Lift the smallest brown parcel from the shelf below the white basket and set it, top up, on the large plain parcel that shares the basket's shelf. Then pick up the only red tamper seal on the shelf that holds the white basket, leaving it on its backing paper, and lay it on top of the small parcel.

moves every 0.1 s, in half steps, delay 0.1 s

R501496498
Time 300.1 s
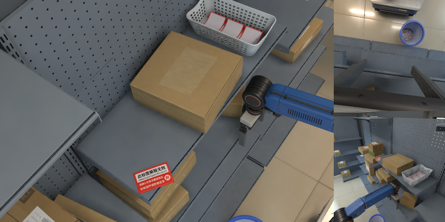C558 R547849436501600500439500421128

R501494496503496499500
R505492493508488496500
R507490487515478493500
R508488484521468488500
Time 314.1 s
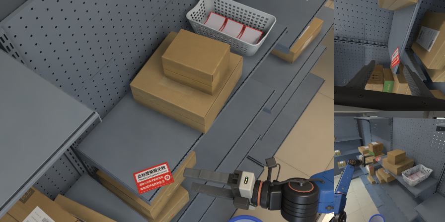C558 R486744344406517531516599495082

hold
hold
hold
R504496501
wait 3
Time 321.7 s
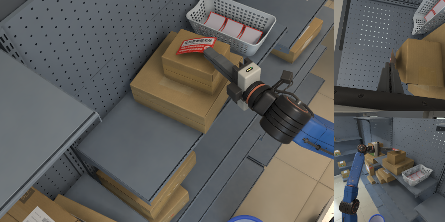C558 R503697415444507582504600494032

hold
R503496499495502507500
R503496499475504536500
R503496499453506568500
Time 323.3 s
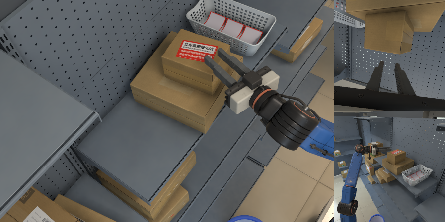C558 R509697408444507583417496445055

R571494425500498500535
R569496425499500497540
R565496430498500499516
R556498437498500499508
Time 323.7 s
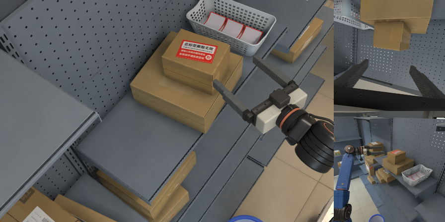C558 R525696390444506583417496444121

R546496455
R528496470
R514498484
R505498493
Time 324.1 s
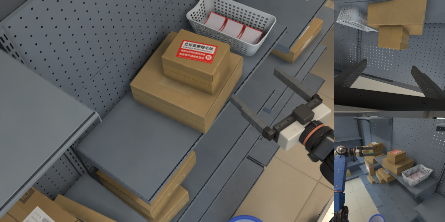C558 R531696384444507583417496444128

hold
hold
hold
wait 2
R503496497
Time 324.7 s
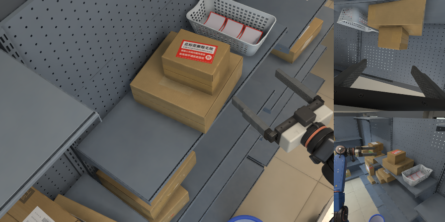C558 R531696383444507583417496444128

hold
hold
hold
hold
hold
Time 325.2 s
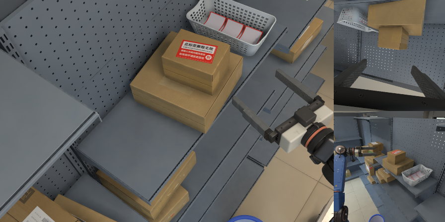C558 R531696383444507583417496444128

hold
hold
hold
hold
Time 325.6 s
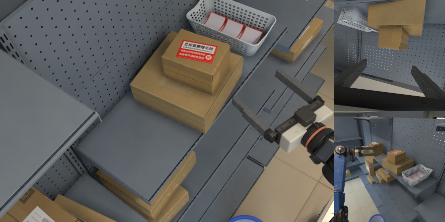C558 R531696383444507583417496444128

done
